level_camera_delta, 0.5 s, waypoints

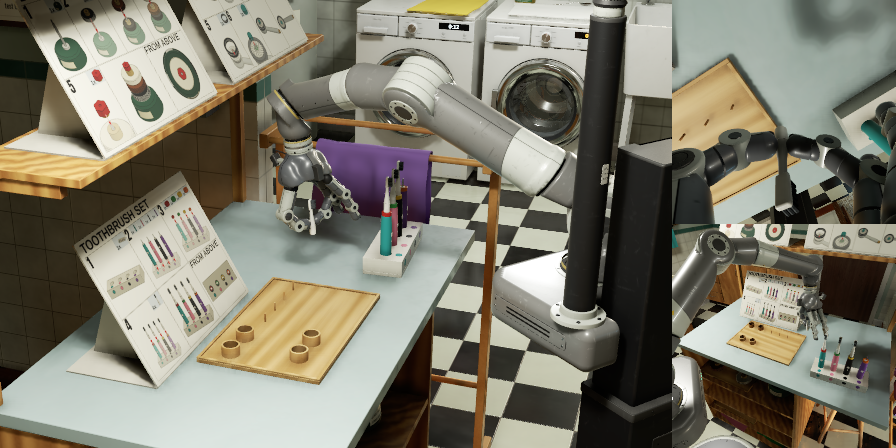R -48 880 2125, 15 99 3, 78 -14 62, 6, tips 0 -18 158, 30 96 175, 0 12 160, -30 95 176. Camera 1867, 0 38 92, 100 0 0

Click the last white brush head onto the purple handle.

R542469609500498500494t500509495i500498501m500486493r500499500
